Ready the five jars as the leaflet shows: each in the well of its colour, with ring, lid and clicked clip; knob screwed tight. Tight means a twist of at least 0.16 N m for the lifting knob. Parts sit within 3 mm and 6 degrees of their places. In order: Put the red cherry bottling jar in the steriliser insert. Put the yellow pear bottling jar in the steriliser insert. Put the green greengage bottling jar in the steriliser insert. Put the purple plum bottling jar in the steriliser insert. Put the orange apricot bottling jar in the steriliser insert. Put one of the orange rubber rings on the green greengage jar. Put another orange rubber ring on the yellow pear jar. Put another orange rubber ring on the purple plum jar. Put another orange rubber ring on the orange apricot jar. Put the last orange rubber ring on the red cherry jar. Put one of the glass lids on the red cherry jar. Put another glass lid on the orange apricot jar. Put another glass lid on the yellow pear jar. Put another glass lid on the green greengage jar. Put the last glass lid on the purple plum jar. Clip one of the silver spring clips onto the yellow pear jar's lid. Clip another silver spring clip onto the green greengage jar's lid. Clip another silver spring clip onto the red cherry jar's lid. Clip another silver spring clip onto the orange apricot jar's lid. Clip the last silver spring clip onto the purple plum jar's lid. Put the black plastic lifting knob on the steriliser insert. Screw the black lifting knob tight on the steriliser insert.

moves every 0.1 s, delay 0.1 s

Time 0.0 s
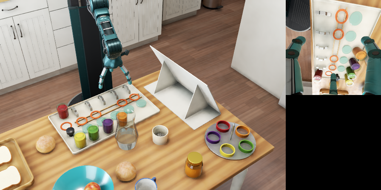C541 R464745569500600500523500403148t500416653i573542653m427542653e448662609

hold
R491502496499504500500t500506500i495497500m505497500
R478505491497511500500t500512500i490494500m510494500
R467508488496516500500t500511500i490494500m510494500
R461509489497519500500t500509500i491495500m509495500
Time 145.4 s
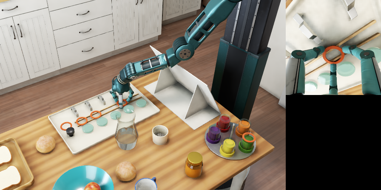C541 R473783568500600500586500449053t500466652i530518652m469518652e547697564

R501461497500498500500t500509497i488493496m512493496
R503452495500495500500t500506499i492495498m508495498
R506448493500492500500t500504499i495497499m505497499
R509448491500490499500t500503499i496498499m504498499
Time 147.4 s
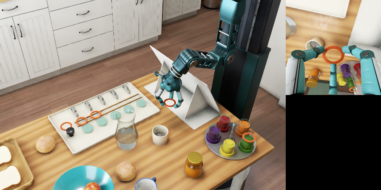C541 R532746528500600500596500528053t500465652i530517652m469518652e598710573

R542511467499485499500t500507498i491495497m509494497
R542510467499485499500t500508498i490494497m510494497
R543510467499484499500
R544510467499484499500i491495498m509495498
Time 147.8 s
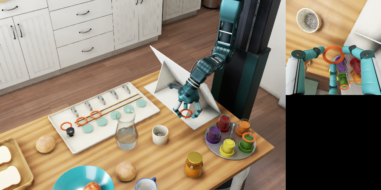C541 R553751512499600501586500551052t500466652i530517651m470517651e598710578

R545510469499484499500t500506498i492496498m508495498
R545509470500484499500m507495498
R546509471500484499500t500505499i493496498m507496498
R547509472499484499500i494497498m506496498
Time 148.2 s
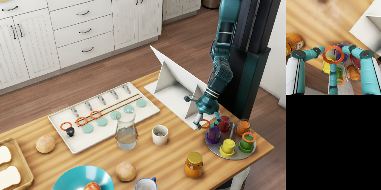C541 R572755500499600500572500570052t500466652i530517652m470517652e595710576

R547509473499484499500
R544509476500485499500
R534510481500489499500t500505499m505496499
R522510487499493499500t500504499i495497499
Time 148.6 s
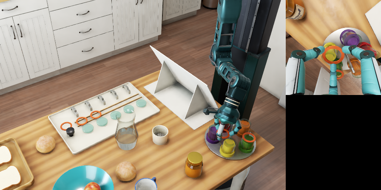C541 R592759489499600500554500584052t500466652i530517652m470517652e594711569

R511507493499496499500m505497499
hold
Ri496498499m504497499
Rt500503499m504497499
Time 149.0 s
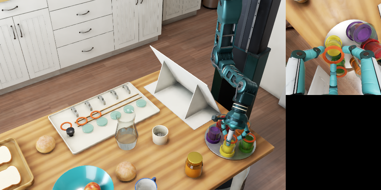C541 R598762486500600500548500588053t500466652i530517652m470518652e594711566

R500501500m504497499
R500506500m504497499
R500512500m504497499
R500513500t500504499i495497499m505496499
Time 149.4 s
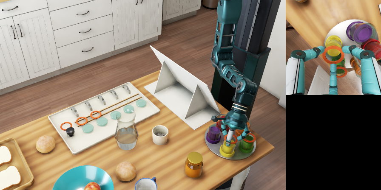C541 R598763486500600500548500588053t500466652i530517652m470518652e594711566

R500510500t500505499
R500505500m505496498
Rt500504499
R500501500t500502499i498499499m502498499
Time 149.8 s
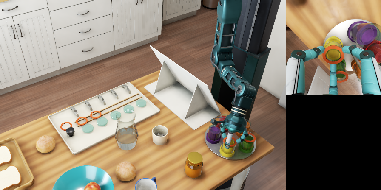C541 R598767486500600500548500588052t500466652i530517652m470517652e594711566

Ri497499499
Rt500502500
R500500500t500501500i499499500m501499500
R500499500t500499500i500500501m499500500
R500499500t500499500i501501500
R499497500t500498500i502501500m498501500
R498487500t500498500i502501500m498501500
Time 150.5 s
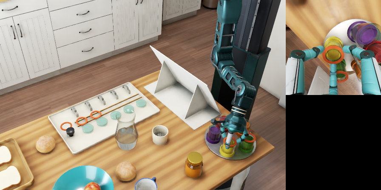C541 R598767486500600500548500588055t500464652i531518652m469518652e594711567

R495477500500502500500t500496500i503502500m497502500
R481470499500508500500t500496500i503502500
R467469499500513500500m498501500
R458469498501516500500i502501500
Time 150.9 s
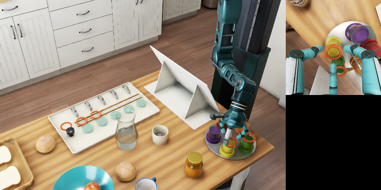C541 R594758486500600499552500585062t500460652i534519652m466520652e594711566

R456470499501517500500
R455471498500518501500
R454471499500518501500m499501500
R454471498501518501500
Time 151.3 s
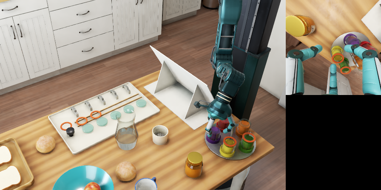C541 R579747485501600500569500572065t500459652i535520652m465520652e593710560

R455471498501518500500
R455471498500518500500
R454471499500518501500
R454471500501517501500
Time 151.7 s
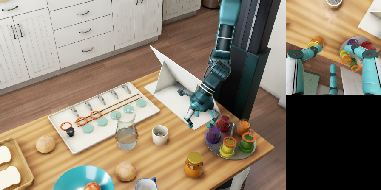C541 R559735484501600500586499551065t500459652i535520652m464521652e588708548

R454472502501517501500
R454474506501516501500
R453478510500515500500
R453483518500513500500
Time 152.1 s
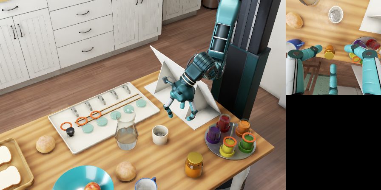C541 R537721485500600500597500525065t500459652i535520652m464521652e578703537

R454487525500512501500
R456490528500511501500
R456492529500510501500
R456493530500510500500
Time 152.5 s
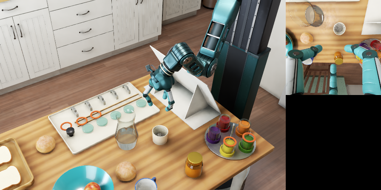C541 R517715494500600499600500507065t500459652i535520652m464521652e567699535

R457492530501510500500
R457492530501510501500
R456492531500510501500
R456493531500510501500
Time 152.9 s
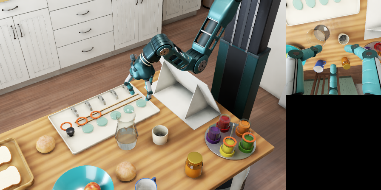C541 R501712505501600500600499494065t500459652i535520652m464521652e556695538

R457492531500510501500
R457492531500510500500
R456492530500510500500
R457492530500510501500
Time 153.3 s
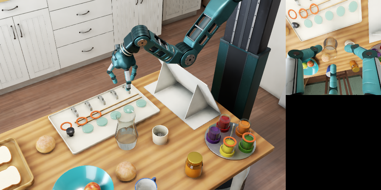C541 R479709519501600500597499477065t500459652i535520652m464521652e544689541

R457492530500510501500
R457491531501510501500
R457491531501510501500
R458492530500510501500
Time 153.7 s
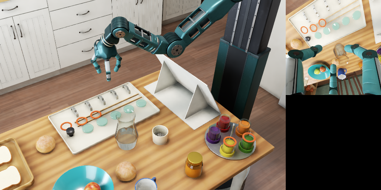C541 R463706530501600500594499465065t500459652i535520652m464521652e531679546

R460493528500509501500
R468494522500507501500
R478495515500505501500
R489497508500503501500
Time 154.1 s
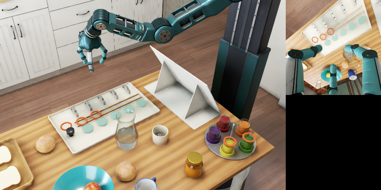C541 R445703542501600500588499452065t500459652i536520652m464521652e520664550

hold
hold
hold
hold
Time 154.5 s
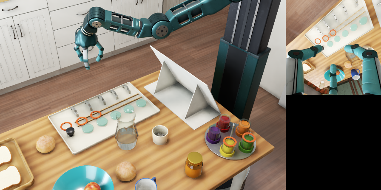C541 R441702545501600499586499449065t500459652i536520652m464521652e518661551

hold
R500501500
R500505499e500505499
R500510499e500511499
R500515500e500516500
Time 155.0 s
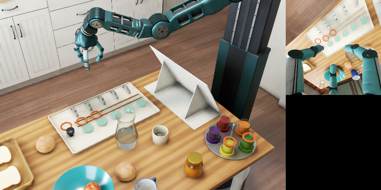C541 R441702545500600500586500449065t500459652i536520652m464521652e518662551

R500520500e501520500
R500525500e501523500
R500529500e501525500
R500525500e501524500
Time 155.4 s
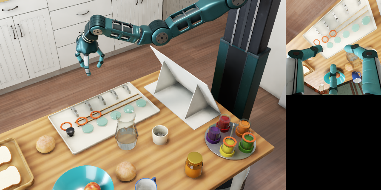C541 R441711545500600500586500449065t500459652i536520652m464521652e518670551

R500523500e501523500
R500521500e500522500
R500522500e501522500
R500520500e500522500
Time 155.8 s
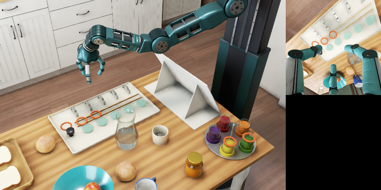C541 R441722545500600500586499449065t500459652i536520652m464521652e518680551

R500522500e500523500
R500523500e500523500
R500523500e500523500
R500521500e500522500
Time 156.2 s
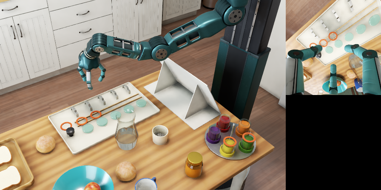C541 R441732545500600500586499449065t500459652i536520652m464521652e518690551

R500521500e500522500
R500521500e500522500
R500523500e501523500
R500522500e500523500
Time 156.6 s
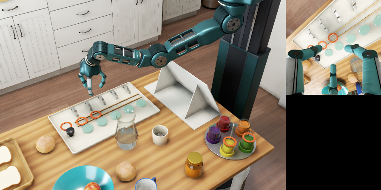C541 R441740545500600500586500449065t500459652i536520652m464521652e518699551

R500523500e501523500
R500522500e500522499
R500519500e500521499
R500513500e499518499
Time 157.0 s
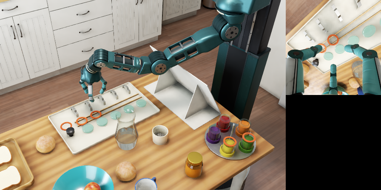C541 R441749545500600500586500449065t500459652i536520652m464521652e518709551

R500507500
hold
hold
hold
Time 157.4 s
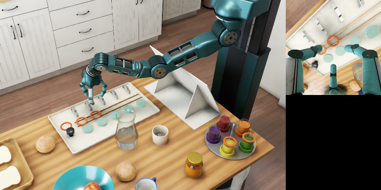C541 R441754545500600500586500449065t500459652i536520652m464521652e518713551

hold
R500511499
R500523499
R500535499500498500500
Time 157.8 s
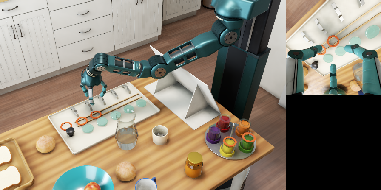C541 R441756545500600500586500449065t500459652i536520652m464521652e518714551

R499541499500497501500
R499545499
R499542499500499501500
R500534499
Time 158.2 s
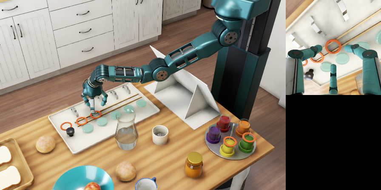C541 R440772545500600500588500452066t500459652i536521652m464521652e520718551

R500524500
R500512500
R500503500500500500500
hold
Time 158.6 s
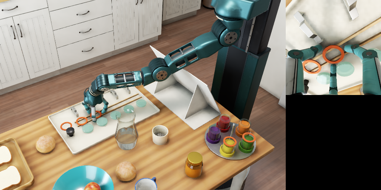C541 R440783545500600500588500452065t500459652i535520652m464521652e520717551

hold
Rt500502500i498499500m502499500
R500501500t500505500i496498500m504498500
hold
Rt500504500i496498500m504498500
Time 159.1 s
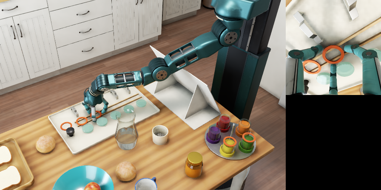C541 R441783545500600500588500452063t500461652i535520652m465520652e520717551

Rt500505499i494497499m505497499
R499499500t500516495i480489493m519489493
R499489500t500519494i476486491m523487491
R500476501t500516495i480489493m519489493
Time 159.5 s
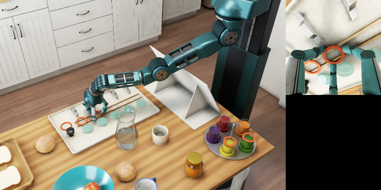C541 R440783545500600500588500452052t500466652i530518652m470517651e520717551

R500462503t500512496i485491495m515491495
R500453506t500509497i488493496m512493496
R498448509500499500500t500507498i490494497m509495497
R498448511t500506498i492495497m508495498
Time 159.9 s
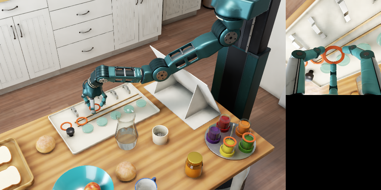C541 R440771545500600500588500452051t500467652i530517652m470517651e520718552

R498447512i493496498m507496498
R498448512500499499500t500505498
R498449512t500506499
R498452511i492495498m508495498
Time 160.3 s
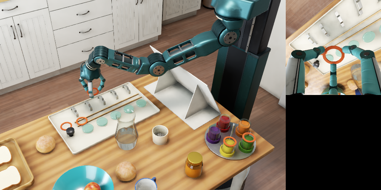C541 R439746551500600500588500453052t500466652i530517652m470517652e516711554

R498461509t500508498i490494497m510494497
R499473506i491495497m509494497
R500486503t500506498i492496498m508495498
Ri493496498m506496498
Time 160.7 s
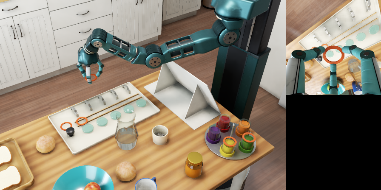C541 R439729555500600500589500454052t500466652i530517652m470517652e512701556

Rt500505499i494497499m506496499
Rm506496499
R500500500500499500500
Rt500504498m505496498 B498500504
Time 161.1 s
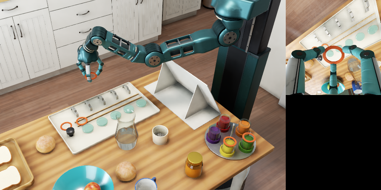C541 R438728555500600500589500454053t500466652i531518652m470517652e512700556

Rt500503499i495497499m504497499 B493500512
Rt500502499i496498499m503498499 B488500522
Rt500504499i495497498m505497498 B483500531
R502499500t500505499i493496498m506496498 B478499539
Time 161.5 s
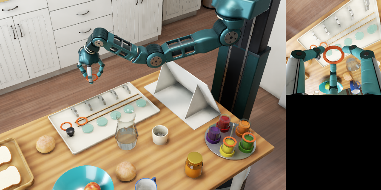C541 R441728551500600500590500457053t500466652i531518652m470518652e515700555

Rt500507499i492496498m508495498 B474499547
R501500499t500507498i491495497m509494497 B470499554
Rm508495497 B467498560
Rt500505498i493496498m506496498 B463498567
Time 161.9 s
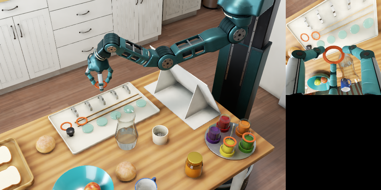C541 R452728539500600500595500468052t500466652i530517652m470517652e527701550

R501499500t500504499i494497499m505496499 B460497571
Rt500505499m506496499 B458497576
R501499500t500506499i492496498m507495498 B456497579
Rm507495498 B454496581
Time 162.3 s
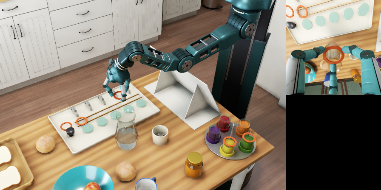C541 R479728517500600500600500491053t500466652i530518652m470517652e547701546

Rt500505499i493496498m506496498 B453496583
R500500500t500504499i495497499m505496499 B453496583
Rt500503499i496498499m503497499 B454496581
Rt500502499i497499499m502498499 B455496581
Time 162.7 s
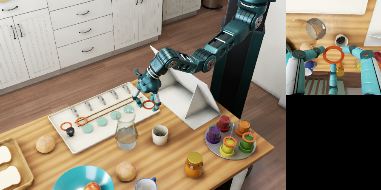C541 R512728502500600500599500515053t500466652i530517652m470517652e571701547

Ri498499499m502498499 B456496578
Rm502497499 B458497574
Rt500505499i494497498m506495498 B460497570
Rt500508498i490495497m509494497 B463497566
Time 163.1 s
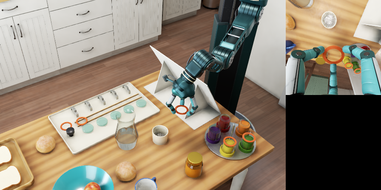C541 R542728496500600500593500536054t500466652i531518652m469518652e592701553

R499500500i490494497m510493497 B466497561
Rm509493497 B470498552
Rt500507498i492495498m508494498 B474498544
Rt500506498i493496498m507495498 B479498537
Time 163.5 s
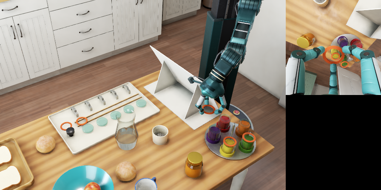C541 R573728497500600500584500555052t500466652i530517652m470517652e608701561

R499501500m506495498 B484499530
R499501499t500505499m506495498 B488499521
R499501499m506495498 B493499514
R499500500m507495498
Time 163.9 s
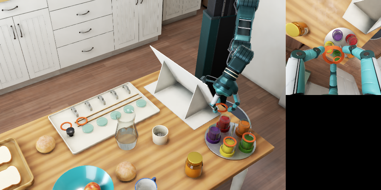C541 R585728500500600500579500562052t500466652i530517652m470517652e615701567

Rm506495498
Ri494497498m506495498
Rm505495499
Rt500505499i495497499m505495499
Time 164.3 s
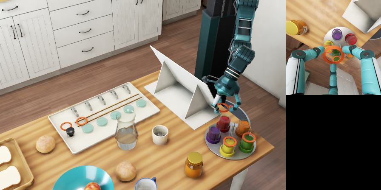C541 R586728500500600500578500562052t500466652i530517652m470517652e615701567

Rm505495499
Rt500504499m505495498
Rt500503499i496498499m503496499
Ri497498499m503497499
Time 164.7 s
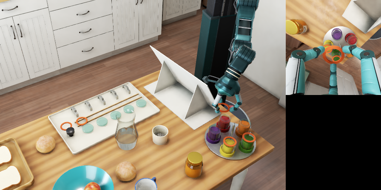C541 R586728500500600500578500563053t500466652i530518652m470517652e616701567

R500500500t500503499m502497499
Rm503496499 B500500500
R500508502500499500500t500504499i496497499m504496499
R499520504500498500500i495497499m505495498
R498535507500496500500t500505499m505495498
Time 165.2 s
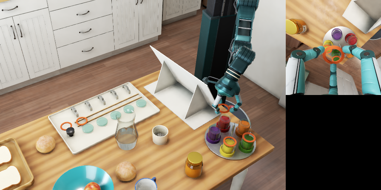C541 R587731500500600500577500563053t500466652i531518652m470518652e616702568

R498546509500495500500m505495498
R498552511500495500500m504495499
R498551510500495500500t500504499m504496499
R499543508500495500500t500503499i496498499m503496499
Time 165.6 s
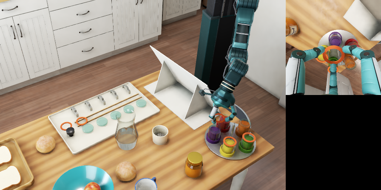C541 R585750504500600500573500569053t500466652i531518652m470517652e616716573

R499532506m503496499
R499518503499499500500i497498499m503496499
R500507501i496498499m504496499
R500501500t500504499m504495499
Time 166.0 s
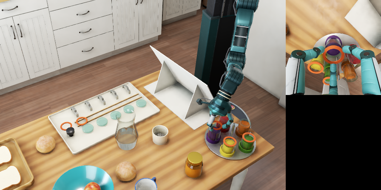C541 R585762506500600500570500571053t500466652i531518652m470517652e616724578

Ri495497499m504495499
Rm504495499
R500504500i496497499m504495498
R500510500m504496498
R500513501i497498499m503496498
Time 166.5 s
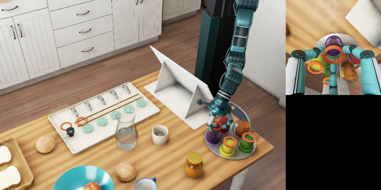C541 R585762506500600500570500571053t500466652i530518652m470517652e616725579

R500512501m503496499
R500507500i496497499m504495499
R500503500t500505498i494496498m505494498
Rm506494498
